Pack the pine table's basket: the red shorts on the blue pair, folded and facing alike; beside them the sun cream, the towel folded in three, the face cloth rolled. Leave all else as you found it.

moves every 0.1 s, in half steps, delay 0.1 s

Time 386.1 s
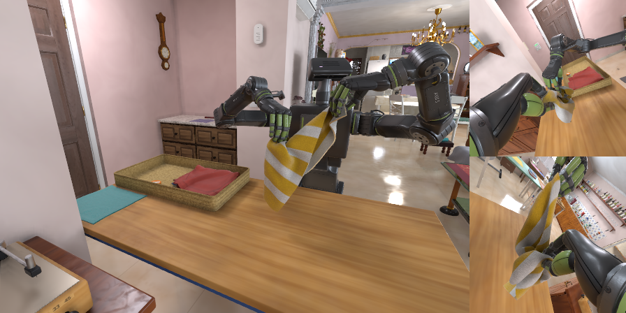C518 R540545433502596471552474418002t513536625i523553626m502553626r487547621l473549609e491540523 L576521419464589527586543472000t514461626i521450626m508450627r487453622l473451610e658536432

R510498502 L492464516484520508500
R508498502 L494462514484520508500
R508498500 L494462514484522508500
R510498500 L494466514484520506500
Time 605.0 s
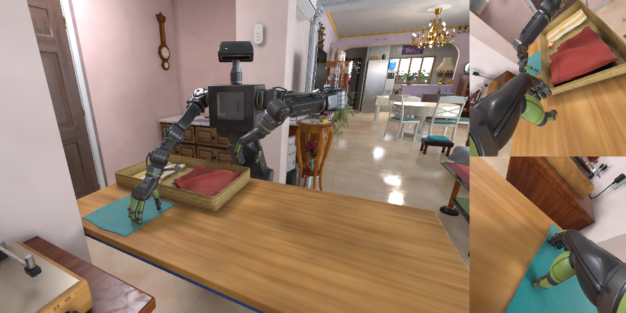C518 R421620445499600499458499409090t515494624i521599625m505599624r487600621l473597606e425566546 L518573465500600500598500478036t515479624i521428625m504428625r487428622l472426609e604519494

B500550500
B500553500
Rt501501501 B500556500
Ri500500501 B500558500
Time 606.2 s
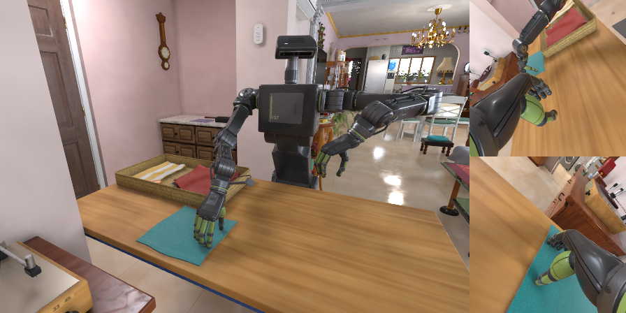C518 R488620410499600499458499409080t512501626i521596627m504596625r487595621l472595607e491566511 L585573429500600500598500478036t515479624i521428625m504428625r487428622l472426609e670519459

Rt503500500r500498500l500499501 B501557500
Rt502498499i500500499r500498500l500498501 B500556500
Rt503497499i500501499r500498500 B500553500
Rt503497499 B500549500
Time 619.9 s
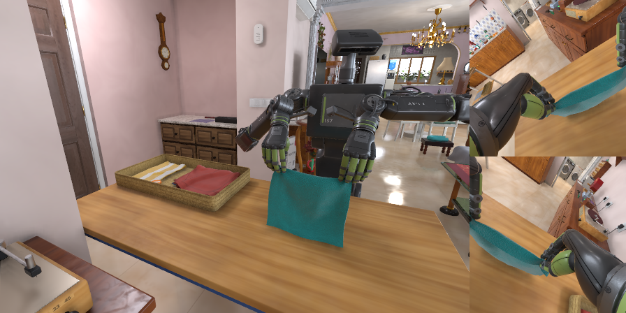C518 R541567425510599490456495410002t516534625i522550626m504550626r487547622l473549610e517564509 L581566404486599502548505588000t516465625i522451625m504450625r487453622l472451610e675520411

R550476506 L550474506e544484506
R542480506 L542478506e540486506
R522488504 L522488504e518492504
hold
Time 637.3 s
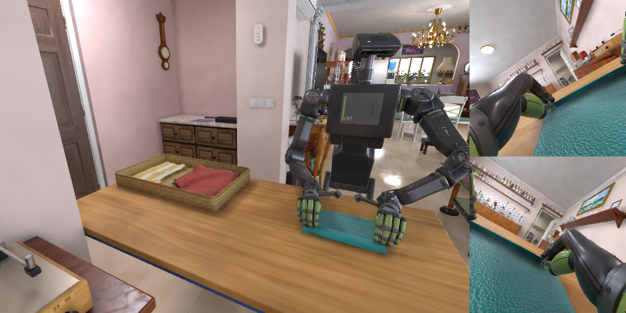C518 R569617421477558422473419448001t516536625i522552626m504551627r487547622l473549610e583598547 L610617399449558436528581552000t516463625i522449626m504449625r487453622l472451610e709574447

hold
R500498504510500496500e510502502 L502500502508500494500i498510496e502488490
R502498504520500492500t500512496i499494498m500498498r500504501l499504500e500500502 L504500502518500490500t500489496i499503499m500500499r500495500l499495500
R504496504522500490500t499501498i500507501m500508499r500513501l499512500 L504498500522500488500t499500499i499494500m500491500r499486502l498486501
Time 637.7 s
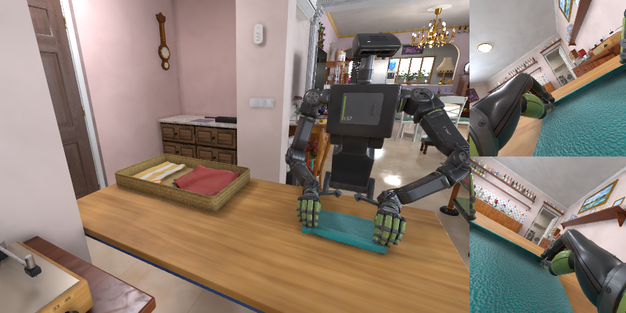C518 R569618421478562425471422444001t516536625i522552626m504551627r487547622l473549610e584599547 L610617400451562439530578555000t516463625i521449626m504450625r487453622l472451610e709573447

R502496504526500488500t499493499i499513500m500512499r500516500l499519501 L504500502526500484500t499508500i500487500m500489500r500485501l500483500
R500498506532498486500t499491499i499513499m501511499r501511499l500514500 L504498504530500482500t499510500i500487499m500488500r501491499l501486500
R502500508536498484500t499491500i499511498m500509499r500508499l501507499 L502498508534500482500t499510500i500488499m500492500r501493499l502493499
R504500510536500482500i500504499m500504499l501502499 L502498510536500482500t499509500i500495500r500495499l501497499e496460474
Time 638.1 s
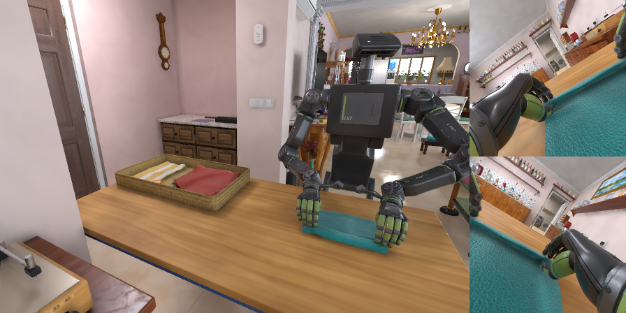C518 R569618422485578439465438430018t516531624i521564626m504563625r488562622l472566610e574594545 L612618400459578453538561569015t516467624i521437625m504437625r487439622l472434610e712568443

R506500508536500482500t499495501i501500500m500501500 L502498508536500482500t499509500i500499500r500496500e492454472
R504498506536500482500t498495501i500498500 L502498508534500482500t499509501
R502496504536500482500t499499501i500501500m500501500r500497500l500497500 L502496506534500480500i500501500
R502494502536500482500t500505499i500498499m500499499r500496500 L500494502536500480500t499502501i500501500r500505500l500505500
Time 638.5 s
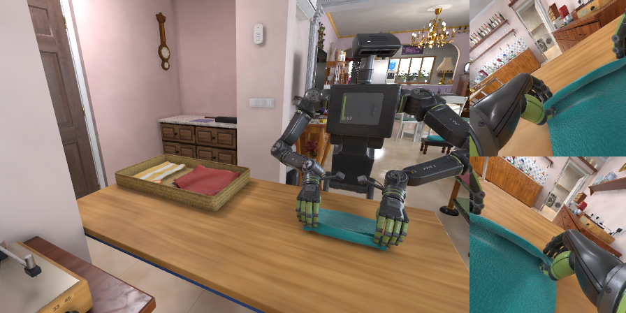C518 R570618424496592462458464417021t515529624i521566625m504566625r487566621l473567609e563587539 L612618402471592475545536582023t515472623i521434625m504435625r488434621l472432609e711559438

R500494498534500484500t501509498i500497499 L498494498534500482500t500494499i500504499m500502499
R500492496530498486500 L498492498530500486500t501486497i500506498m500503499e474458482
R500492498520500490500t500505499 L500492500520500490500t501486497i500506498
Rt500501500l500499500 Lt501492498m500502500r500501500l500501500
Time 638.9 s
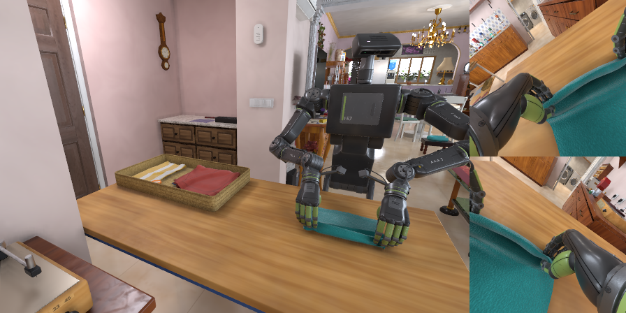C518 R570618424507599485456490411012t516537622i521563624m504565624r487562621l473564609e560580530 L613617402483598497547511587013t516465622i521439624m504437624r488439621l472437609e706550434

Rt499499501 Lt500499500i500501500r500501500l500502500
Rt499497501i500501501m500500501r500499500l500499500 Lt499503501i500500501r500502500
Rt499496501l500499500 Lt499504502i500499501
Rl500499500 Lt499504502l500501500
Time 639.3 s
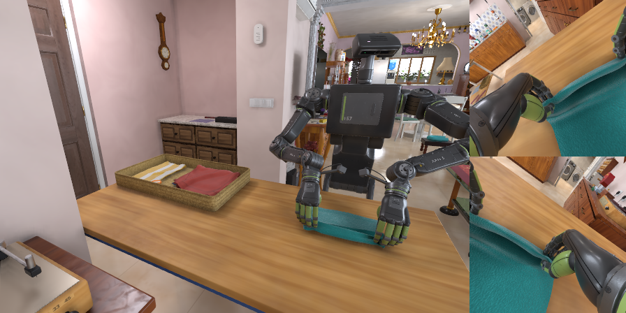C518 R571618425508599487455491411013t515536623i521564625m504565625r487561621l473563609e560579528 L613617403484599499548508587010t516464622i521439624m504438624r488441621l472439609e705549433

Rm500499500r500499500l500499500 Lt500503501r500502500l500502500
R500498500t500498501i500501500 L500498500m500501501
Rt500494501m500501500r500505500l500505500
Lt500501500
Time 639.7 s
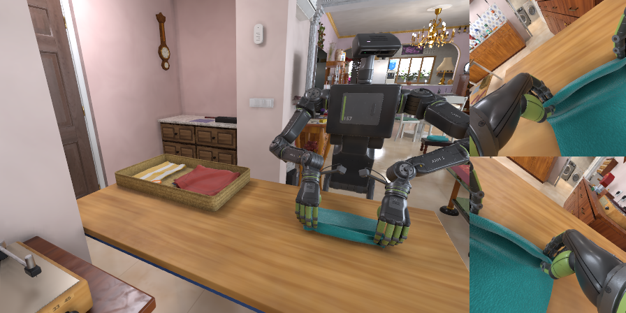C518 R570618424508599486455491411017t515533624i521564625m504564625r487560621l473563609e560579528 L613617402484599499548508587014t515467624i521439625m504438625r488443621l472441609e705549433

hold
hold
R500498502506500496500 L500498502506500498500t500501501
R500496504512498492500 L500496504512500494500
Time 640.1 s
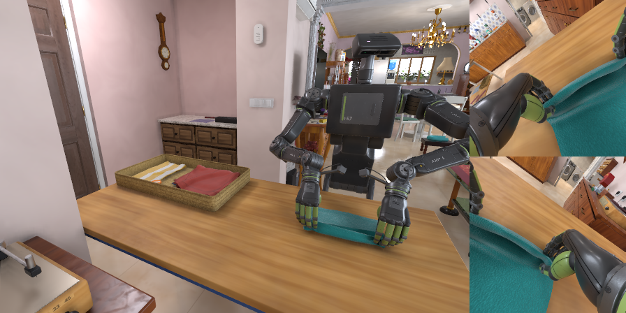C518 R571618424508599487455492411022t515528624i521565625m504566625r487566621l473568609e560579528 L613617402484599500548508588014t515468624i521439625m504439625r488443621l472441609e705549433

R500494504514498492500 L500494504514500494500
R500494504514500494500 L502494504514500494500i500500501r500501500l500501500
R502494506512500494500e496484484 L504492506512500494500t500499500
R504492508510500494500 L504492508512500494500m500501500r500502500l500502500
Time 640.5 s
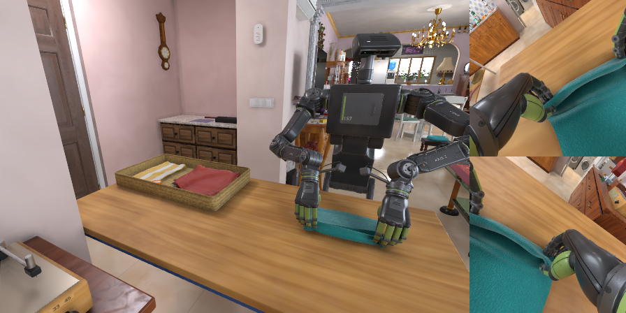C518 R571617425514599497456504410022t515528624i521565625m504566625r487566621l473568609e559577525 L613617403489599510548497588016t515469625i521438625m504439625r488443621l472441609e703546433

R504492510510500494500 L506494510510500494500i500502500
R504494510510500494500 L506494510510500494500t500499500m500501500
R504494510508500496500 L504494510508500496500m500501500r500501500l500501500
R504496510506500498500 L504494510506500498500t500498500
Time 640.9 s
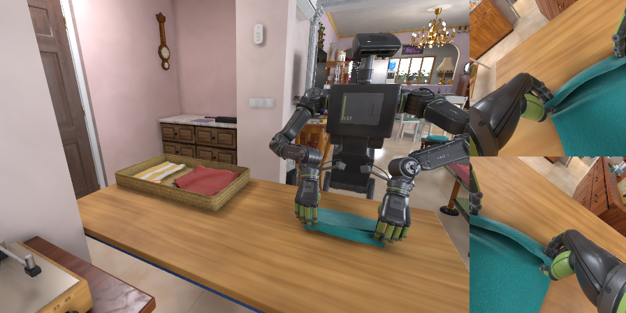C518 R572616427518598504456512411022t515528624i521565625m504566625r487566621l473568609e558575523 L614616405493598517547488587013t515468625i521440626m504440625r488445621l472443609e702545432

R506496510 L506496512504500498500i500501500m500501500r500501500l500501500
R506494512504500498500 L508496510502500498500m500501500r500501500
Li500502500m500502500r500501500l500501500
L502496504t500499500r500501500l500501500
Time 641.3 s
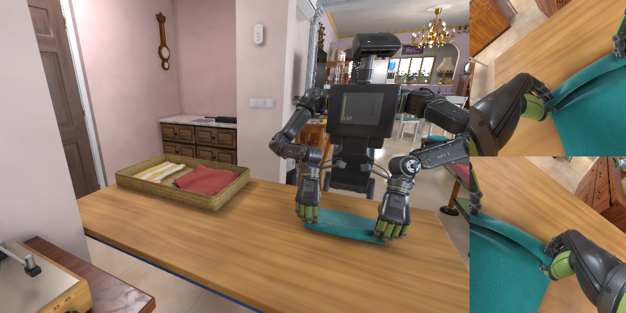C518 R573616429520598508456516411022t515528624i521565625m504566625r487566621l473568609e558574523 L615615407495598520547485587011t515467625i521440626m504441625r488446621l472444609e703544432

Lt500498500r500501500l500501500
Lm500501500r500502500l500502500
L502498502502500500500i500501500r500501500
L502498502508500496500t500500499i500500499m500499500r500498500l500498501
L502498502514500492500t500503500i500497500m500496500r500492500l499493501
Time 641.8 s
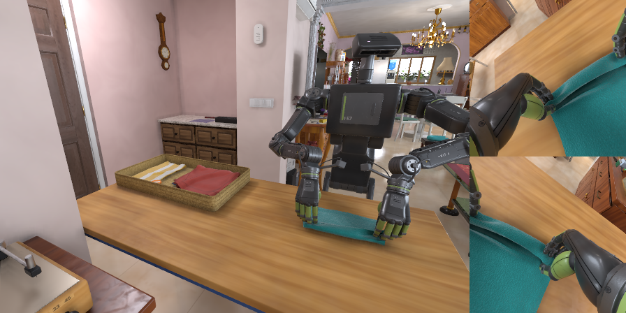C518 R573616429520598508456516411022t515528624i521565625m504566625r487566621l473568609e558574523 L615615407495598520547484587009t516466625i521442626m504442625r488448622l472446609e703544432

L500498504516500492500t499505500i500494500m500494500r500490500l500491500
L502498504516500492500m500495500r500492500
L502500502516500490500m500497500r500494500l501493499
L500502500514500492500e470496500
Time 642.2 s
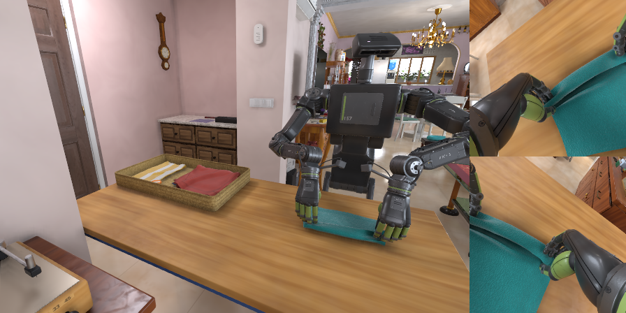C518 R572616429520598508456516411022t515528624i521565625m504566625r487566621l473568609e558574523 L616615408501595531546472584018t515470625i521437626m504437625r488439621l472438609e700543432

L498504498514500492500
L498502498514500494500
L500502500508500496500m500499500
L500502500
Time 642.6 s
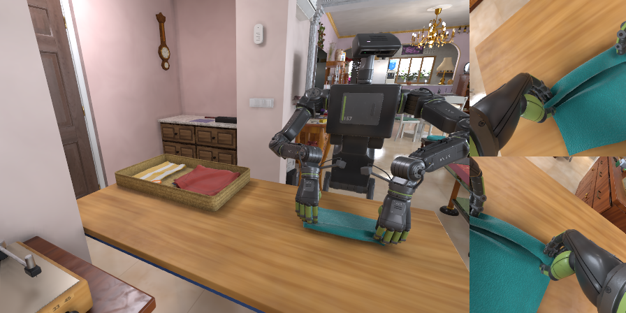C518 R573616429520598508456516411022t515528624i521565625m504566625r487566621l473568609e558574523 L615616407506591542544460581020t515471625i521436626m504437625r488435621l472433609e694543432

L500500498
L500500494m500497501
L498500492
L496500494
